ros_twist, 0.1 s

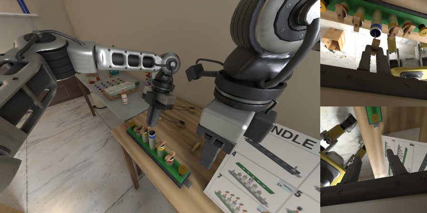R 281 -35 1043, 0 0 -100, 89 -47 0, 55. L 402 150 958, -34 18 -92, -47 -88 0, 13. Base. Camera 124 27 1242, 78 25 -58, 30 -95 0

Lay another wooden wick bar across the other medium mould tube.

right_twist: {linear: {x: 0.000, y: 0.000, z: 0.000}, angular: {x: 0.00, y: 0.00, z: 0.00}}
right_gripper: {position: 0.055}
left_twist: {linear: {x: -0.003, y: 0.007, z: -0.064}, angular: {x: 0.00, y: 0.00, z: 0.00}}
left_gripper: {position: 0.000}
cmd_vel: {linear: {x: 0.000, y: 0.000}, angular: {z: 0.00}}
